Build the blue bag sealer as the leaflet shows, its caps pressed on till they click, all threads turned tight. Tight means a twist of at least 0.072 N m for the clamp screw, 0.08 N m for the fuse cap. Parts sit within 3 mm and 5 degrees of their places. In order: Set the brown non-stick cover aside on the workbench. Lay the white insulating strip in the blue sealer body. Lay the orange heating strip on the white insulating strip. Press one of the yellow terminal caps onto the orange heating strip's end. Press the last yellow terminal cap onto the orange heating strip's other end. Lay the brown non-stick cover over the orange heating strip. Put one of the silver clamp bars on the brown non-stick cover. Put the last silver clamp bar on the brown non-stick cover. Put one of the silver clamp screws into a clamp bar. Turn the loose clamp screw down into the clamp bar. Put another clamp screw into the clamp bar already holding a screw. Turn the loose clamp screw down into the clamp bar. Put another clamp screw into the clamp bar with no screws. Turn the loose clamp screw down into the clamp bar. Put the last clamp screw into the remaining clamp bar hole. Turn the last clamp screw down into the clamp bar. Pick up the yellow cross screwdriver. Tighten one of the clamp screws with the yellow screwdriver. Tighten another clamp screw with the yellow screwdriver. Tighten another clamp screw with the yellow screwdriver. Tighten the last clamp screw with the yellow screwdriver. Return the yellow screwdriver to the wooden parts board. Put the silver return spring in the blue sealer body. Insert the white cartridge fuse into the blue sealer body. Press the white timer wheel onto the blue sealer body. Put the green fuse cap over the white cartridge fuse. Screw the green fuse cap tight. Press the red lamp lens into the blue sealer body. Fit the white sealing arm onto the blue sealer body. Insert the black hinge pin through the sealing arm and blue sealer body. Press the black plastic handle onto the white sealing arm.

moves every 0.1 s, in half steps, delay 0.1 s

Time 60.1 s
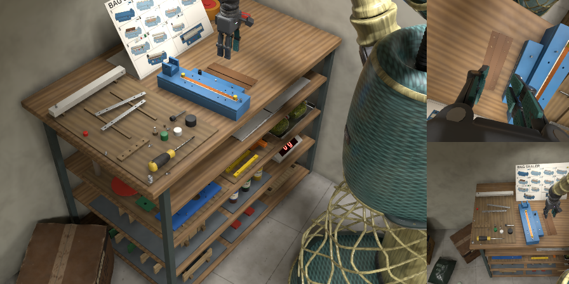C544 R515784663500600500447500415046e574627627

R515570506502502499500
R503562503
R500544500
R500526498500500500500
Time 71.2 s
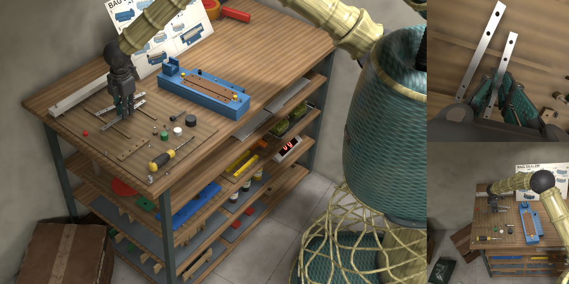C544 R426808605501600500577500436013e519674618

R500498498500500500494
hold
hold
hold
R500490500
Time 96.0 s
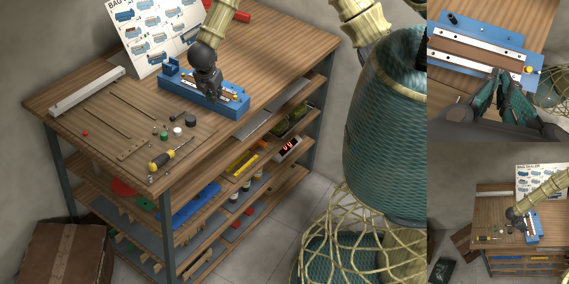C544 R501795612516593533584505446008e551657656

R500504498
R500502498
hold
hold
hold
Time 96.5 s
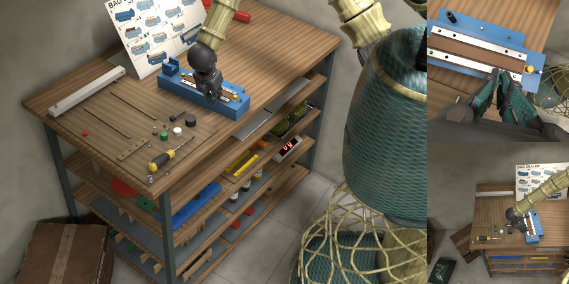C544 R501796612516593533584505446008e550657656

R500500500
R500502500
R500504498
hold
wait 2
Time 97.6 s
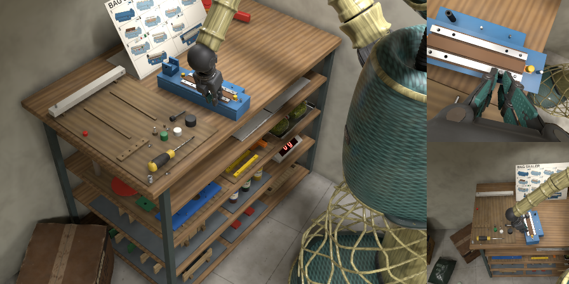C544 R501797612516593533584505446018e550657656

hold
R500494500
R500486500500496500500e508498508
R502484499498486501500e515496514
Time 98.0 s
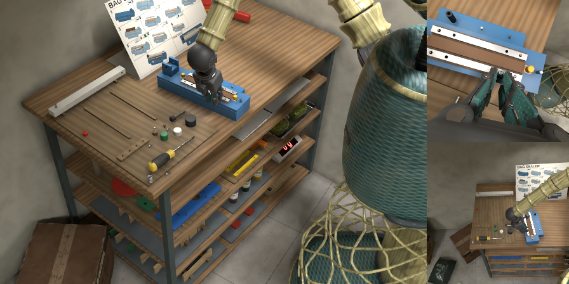C544 R501796612516593534584505447015e550657656

R506486500496470501500e522496520
R508492500493452502500e531500533
R510496501489434503500e540506547
R512496501485420500500e550514564
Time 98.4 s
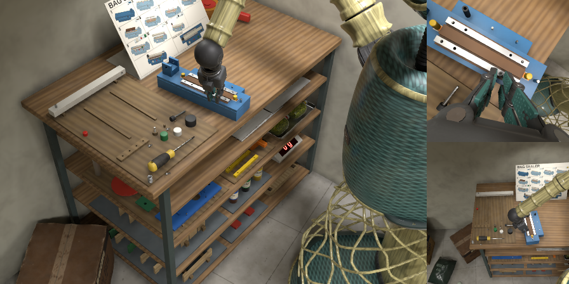C544 R502794612506594533596504471015e554657660

R512496503484414498500e557524576
R511498505484414496500e559532583
R511496507484412496500e561540584
R508496508487412493500e558546579
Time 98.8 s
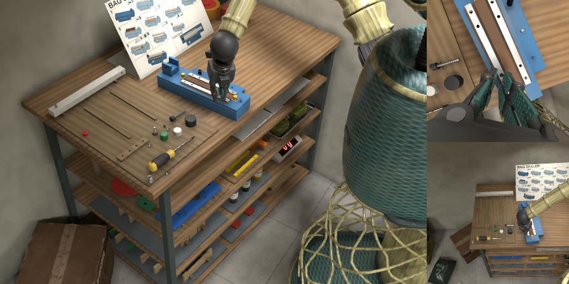C544 R505793614491597520594502533015e566661676

R508496508488414491500e552552571
R506498508490416489500e544552561
R504496509493416488500e533548550
R504498509493416486500e521544538
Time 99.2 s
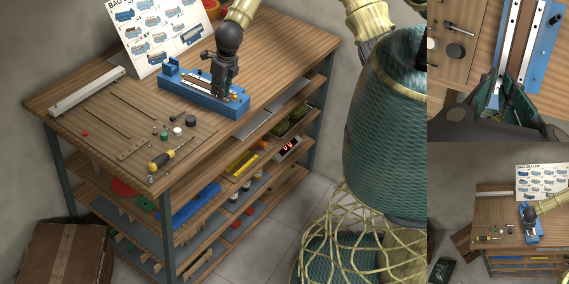C544 R506792616490599506556501583015e577672691

R502498509496416484500e510536527
R502498507498418485500e498530516
R499498506499426487500
R499500504501438490500
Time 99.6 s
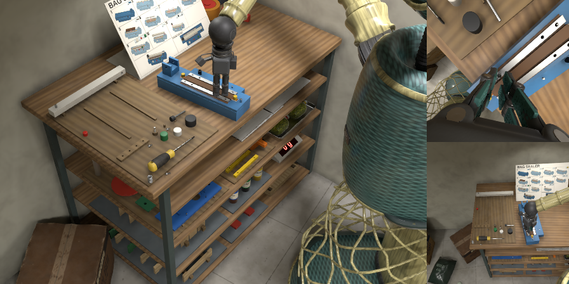C544 R507792618499600500499500600015e580680698

R499504504502458492500
R500504502503476497500e488506497
R500504500502488499500
hold
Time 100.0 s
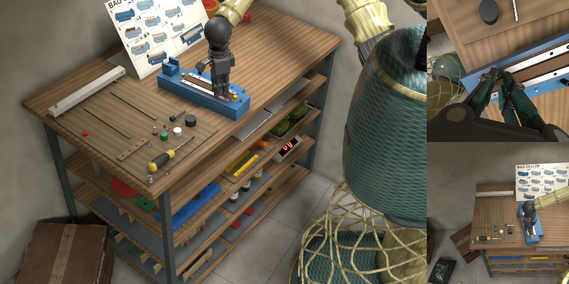C544 R507793619504600503472499596015e577681698

hold
R500502498
R500504498
R500506498
R502506499500500500485
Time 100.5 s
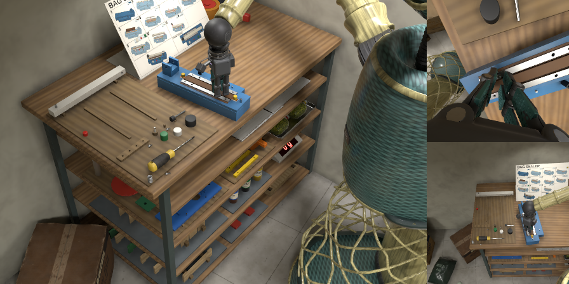C544 R506793619504600503471499596015e576682697

R502504499
hold
hold
hold
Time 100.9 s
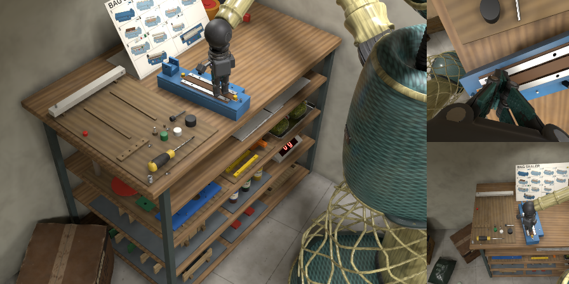C544 R507794619504600503471499596000e576682697

hold
R500502500500502500500
R500504498500512500500
R500504498500528500500
R499506496500554500500e496492493
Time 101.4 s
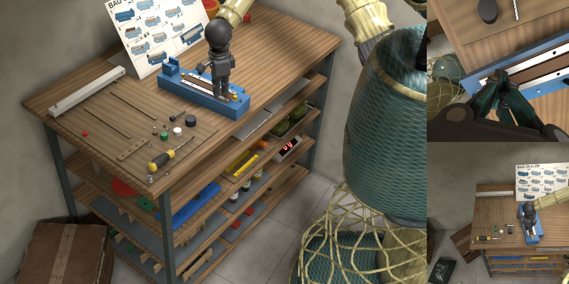C544 R507794618504600502477499597000e576682697

R500506494500578498500
R498508493500594498500e494480484
R498508493500602500500e496478483
R496510493500606500500e495474480
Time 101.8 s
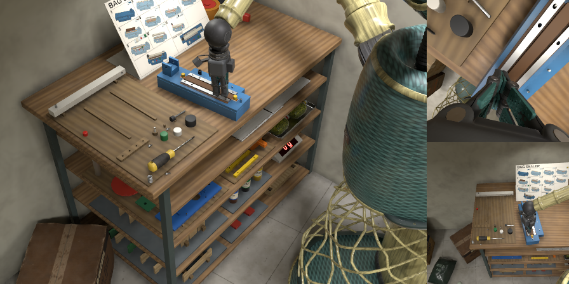C544 R506794617504600499544499590000e576677694

R495510495500608500500e493470478
R495508495500608500500e492466473
R495508497500608500500e493462469
R494508499500608498500e490460465
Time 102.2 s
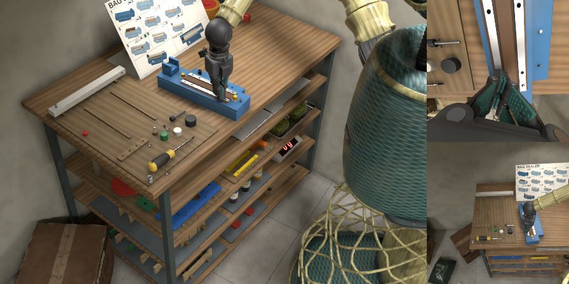C544 R505794616501600497591501542000e576671690

R494508499499608498500e490456458
R494508500500608500500e488450451
R495510503500610500500e486444443
R495510503500612500500e482440432
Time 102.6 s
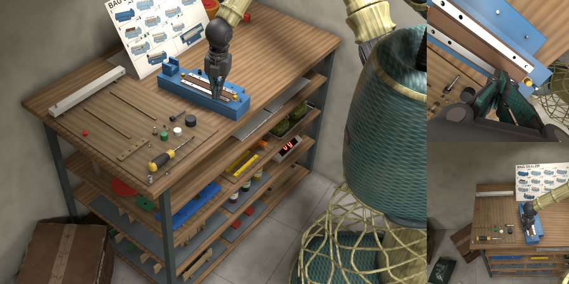C544 R504794616497600497594501465000e574661682

R497510503500614500500e481438421
R497510505500614500500e477438412
R499510506500616500500e474438400
R500510506500618500500e470440389
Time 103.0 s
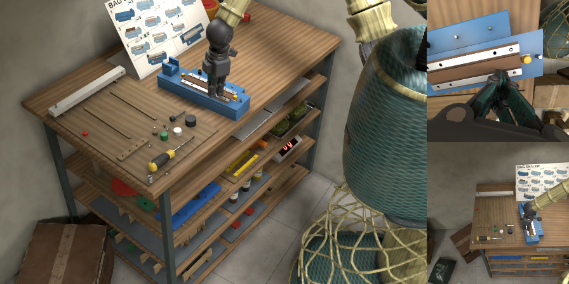C544 R503794617495600499537501407000e572648666

R502510507500618500500e470446383
R504510507500618500500e468454381
R505510505500618500500e468462382
R507510506502618500500e467470386
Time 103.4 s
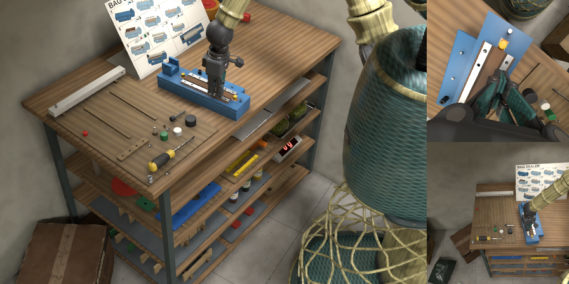C544 R503794619495600503453500412000e567637644

R507510504502620499500
R510510502502620499500
R510510501502618500500
R511508499502618500500e476498416
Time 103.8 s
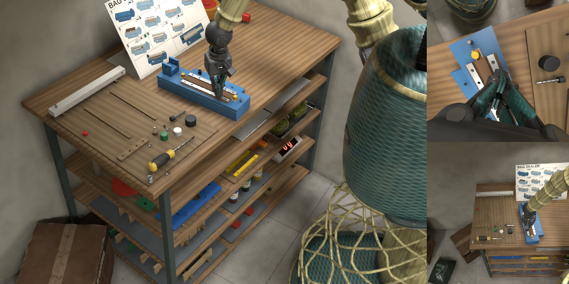C544 R504795619499600505402500479000e563631622

R509508498500618500500
R507506498500616500500
R505504495500606498500
R505502495502592499500
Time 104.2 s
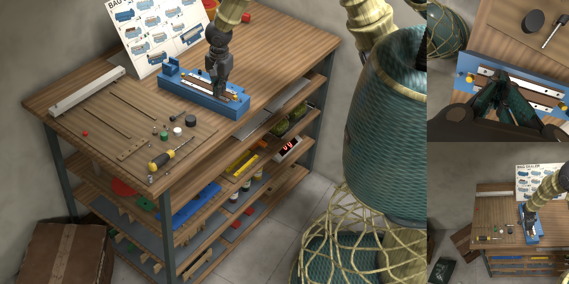C544 R507795619504600504425500566000e559630602

R503500497502566500500e490502456
R502498499500542500500
R502498500500520500500
R500500500500506500500
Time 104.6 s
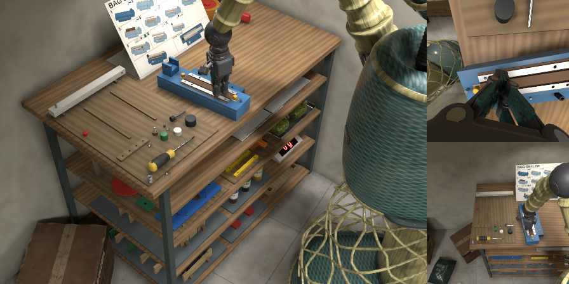C544 R507795618505600503452500588000e558630596

hold
hold
R500500500500500500515
hold
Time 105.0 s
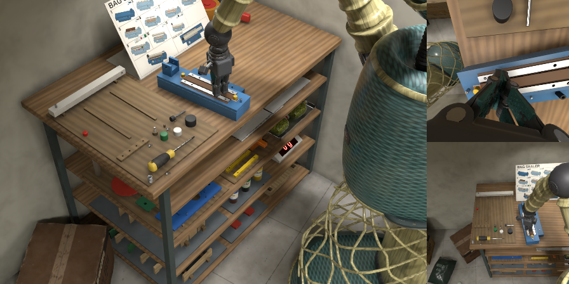C544 R507795618505600503453500588000e557631596

hold
hold
hold
R500500500500492500500
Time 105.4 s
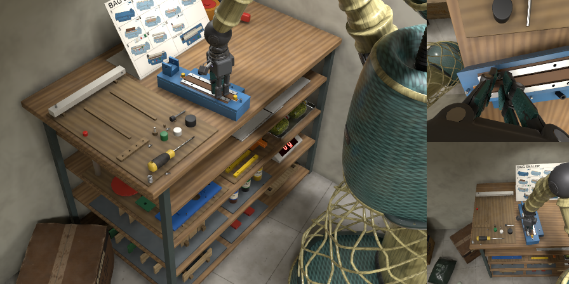C544 R507795618505600503453500588015e557631596

R500498500500478500500
R500498502500454500500
R497500505500430500500
R495500505500408500500e512498559
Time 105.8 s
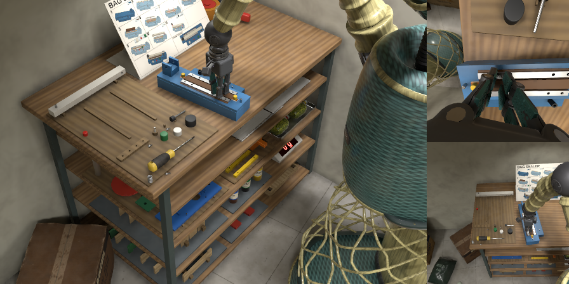C544 R507794619504600504427500568015e559630601

R493500504500392500500
R493500502500386500500
R494500500500384500500e517504581
R492500498500384500500
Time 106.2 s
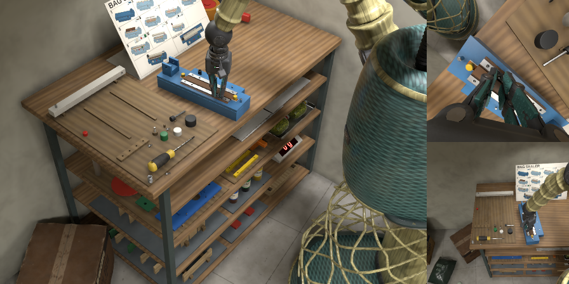C544 R505794619501600506400500503015e561630612

R492502498500384500500
R493502496500384500500e521520596
R493500494500384500500
R495500495498384500500
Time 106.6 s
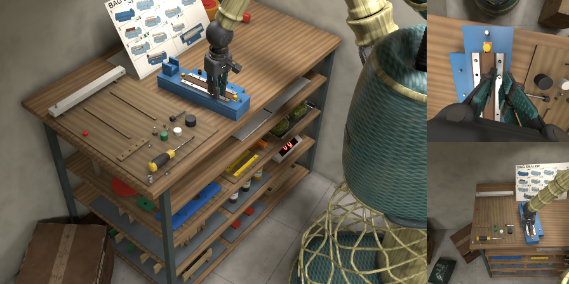C544 R503795619496600504433501425015e565633631

R498500493500384500500e524544616
R498500491500384500500
R500500492500384500500
R502500492500386500500e521564604
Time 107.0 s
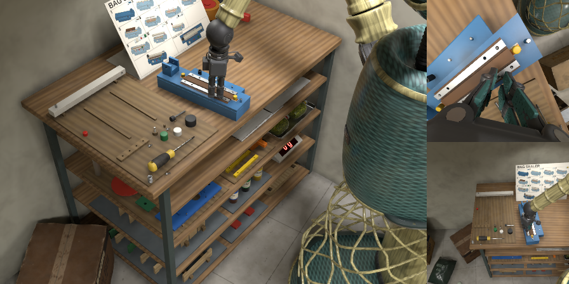C544 R503794618495600500514501401015e570642655

R504502491498388500500
R506502493498390500500
R506502493500390500500e514564574
R508500494500390500500
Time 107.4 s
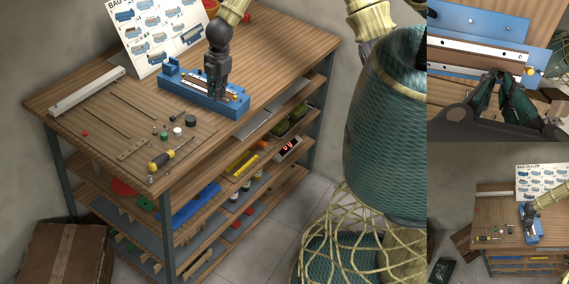C544 R504795616497600497588501452015e574659680

R507500498500392500500
R508500500500394500500e507552545
R508500500500394500500e506552543
R508500500498394500500e504546534
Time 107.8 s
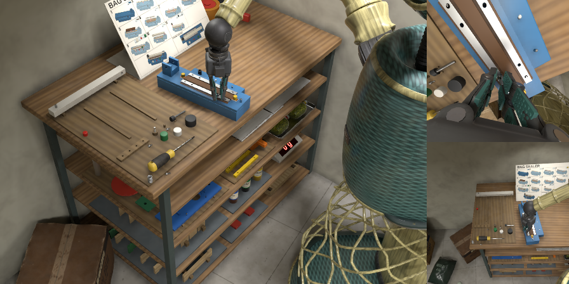C544 R505794616501600496598500520015e575667688

R506502501498394500500e501540527
R505502503500394500500
R505500505500394500500e501532521
R505500505500394500500
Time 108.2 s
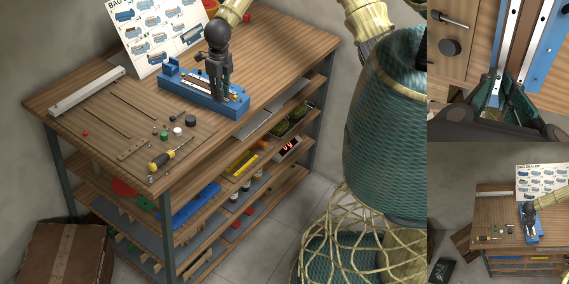C544 R506795617504600499546499589015e576678695

R502500507500398500500
R501500504500406500500e500524515
R499500504500428500500
R500500502500454500500
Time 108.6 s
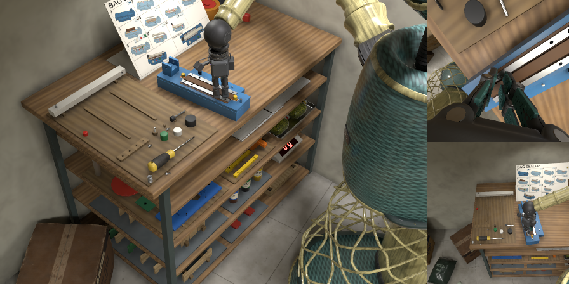C544 R507795618504600502486499599015e576682697

R500500500500476500500
hold
hold
R502500500
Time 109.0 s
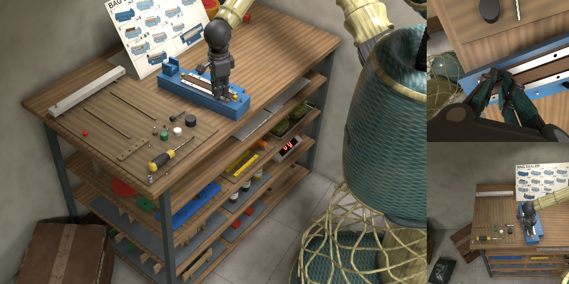C544 R506795619504600503471499596015e576683698

R502500500500500500485
R502500499
hold
R500500500
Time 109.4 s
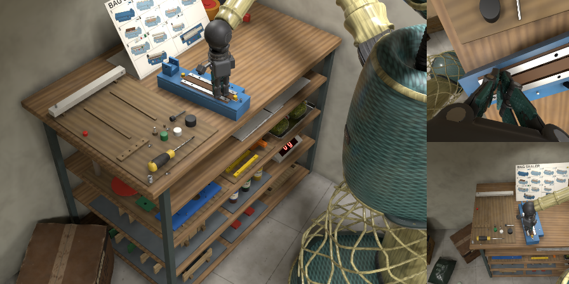C544 R507795619504600502470499596007e576683698

R500500500500502500500
R500500498500512500500
R500500498500528500500
R501500496500554500500e500492494
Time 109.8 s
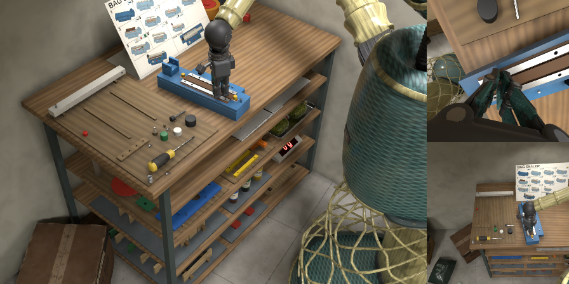C544 R507795619504600502477499597007e576683698

R500500494500576500500
R500500494500594500500e499480487
R498500493502602500500e500476485
R496500493502606500500
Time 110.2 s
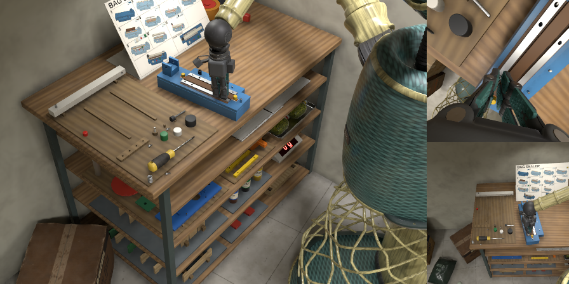C544 R507795617504600499535500594007e576680696

R495500495500608500500e497468479
R493500496500608500500
R492500498500606500500e497462472
R492500498502606500500e496460468
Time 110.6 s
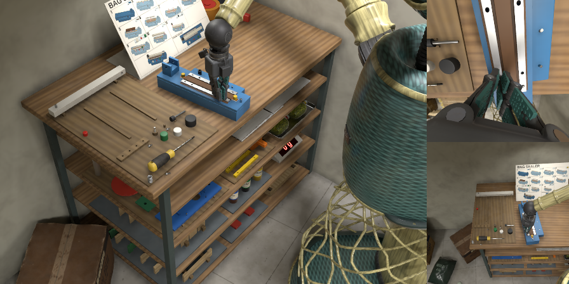C544 R506795616501600496591501541007e576673692

R492500500502606499500e493454461
R493500502500606498500e491448454
R493500504500606500500e490442448
R495500505502608500500e487440439
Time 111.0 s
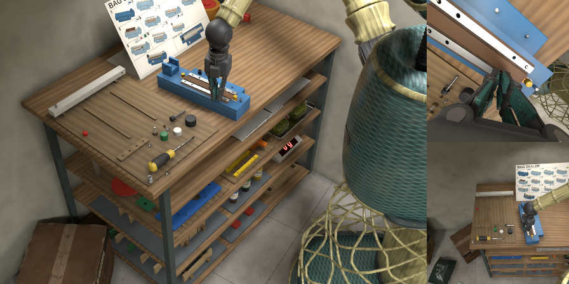C544 R504795616498600495594500465007e575664684

R494500507502610499500
R496500507502610499500e484434417
R498500508502612499500e480434406
R500500508502616500500e477434395
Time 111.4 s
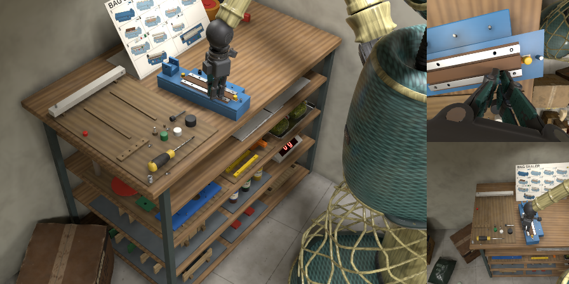C544 R503795617495600498539500408007e572651670

R502500509502618499500
R504500509502616499500
R506500508502616499500e474454382
R506500508502618499500e475464388
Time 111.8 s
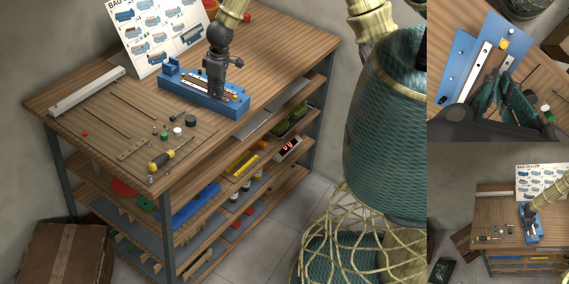C544 R503795619495600503446500416007e566636642

R509500506500618498500e476470393
R509500504502616499500e476476399
R510500502502616499500
R510500501502616499500
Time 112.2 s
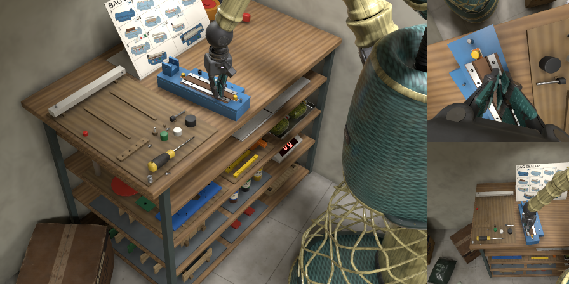C544 R505796620499600505401500488007e562631622

R509500498500616498500
R509500496500616498500e482498425
R507500496502606499500e484500432
R505500495502592499500
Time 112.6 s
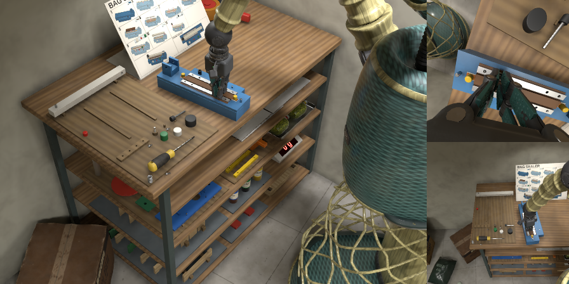C544 R507796619504600504424500566007e559631607

R503500495502566500500
R501500496500542500500
R500500498500520500500
hold
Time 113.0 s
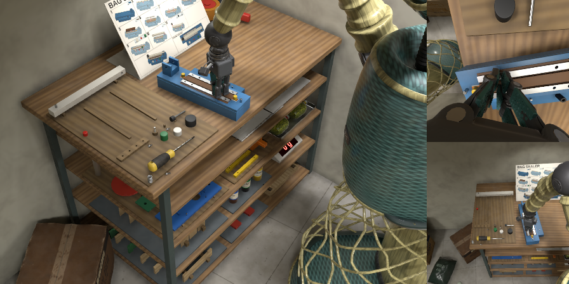C544 R507796618505600503452500588007e557631600

hold
R500500500500500500510
R500500500500500500508
hold
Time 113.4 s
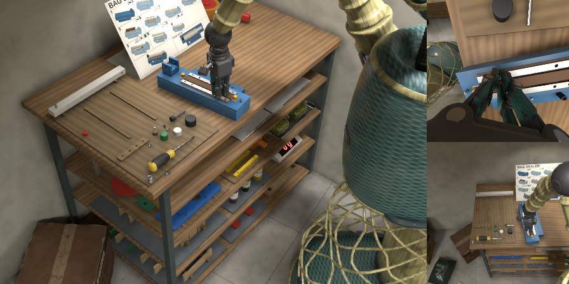C544 R507796618505600503452500588016e557631600

hold
R500500498500494500500
R500498500500484500500
R500498502500464500500
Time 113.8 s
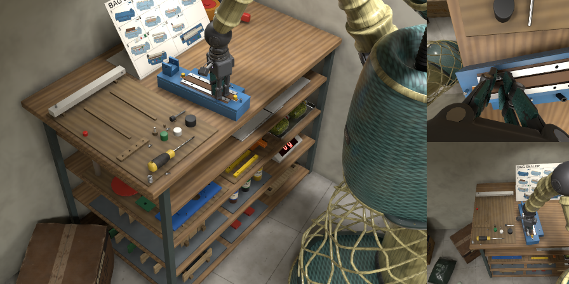C544 R507796618505600503448500585015e557631600

R497500503500438500500e509498539
R497500503500414500500
R495500505500396500500
R493500502500386500500e515502572
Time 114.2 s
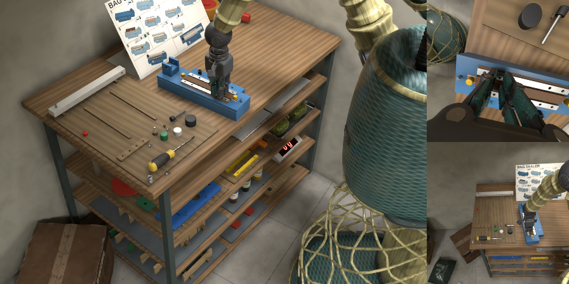C544 R506796619503600505414500550015e559631607

R492500500500384500500
R492500500500384500500e519508581
R492500498500384500500e521514588
R493498496500384500500e521520594
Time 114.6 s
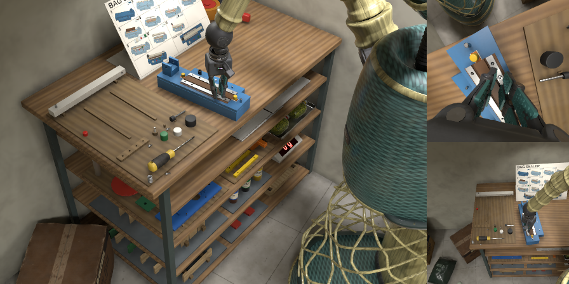C544 R505796620499600505406501466015e562632623

R493500494500384500500e522526600
R494500492500384500500e522534607
R496500493500384500500
R498500491498384500500
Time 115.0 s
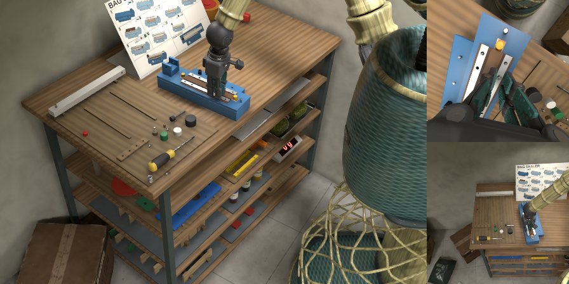C544 R503795618495600503475501403015e568640650

R500500492498384500500e525560612
R502500492500386500500e523564603
R504500493500388500500e520564592
R504500491500390500500e516564583
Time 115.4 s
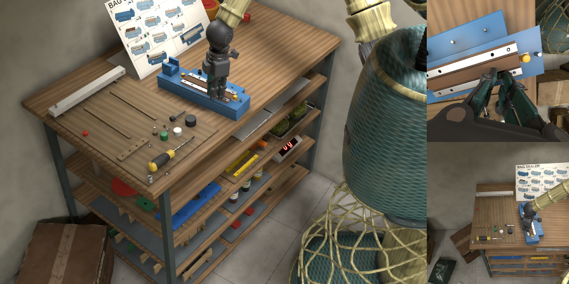C544 R503795617496600498557501418015e572653672

R506500493500392500500
R507500496500394500500
R507500496498394500500e511556554
R507500496498394500500
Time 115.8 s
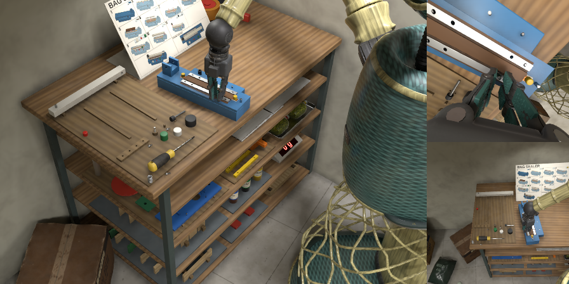C544 R504795616498600497596501473015e574662682

R508500500500394500500e508550541
R508500500500394500500e505546536
R508500502500394500500e503542530
R505500503500394500500e502534523
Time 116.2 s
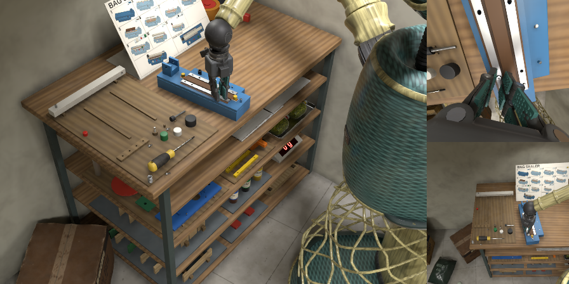C544 R506795616502600497587500549015e576673692

R505500503500394500500
R505500505500394500500
R505500505500396500500e500528516
R503500505500402500500
